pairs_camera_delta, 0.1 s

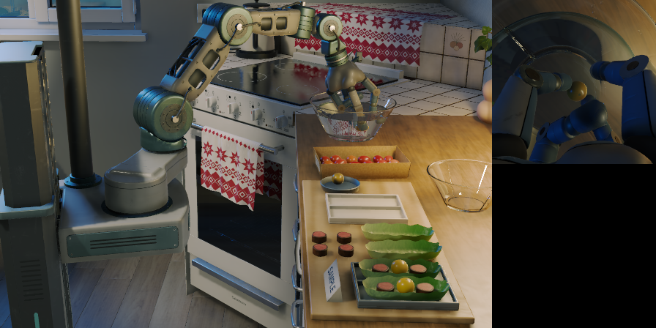R 304 -131 1903, 37 86 35, 10 33 -94, 23, tips 0 -19 157, 39 0 158, 0 23 159, 23 0 98. Base. Camera 566, 0 -94 -33

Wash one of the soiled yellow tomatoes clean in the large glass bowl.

position x=-24 y=-3 z=+6 rotation rx=+0.1 ry=+0.0 rz=-0.3 grip=-15 thumb thumb_x=+0 thumb_y=+1 thumb_z=+0 index index_x=+0 index_y=+0 index_z=+0 middle middle_x=+0 middle_y=-3 middle_z=-1 ring ring_x=+0 ring_y=+0 ring_z=+0 | base forward=+0 left=+0 turn_left=+0.0
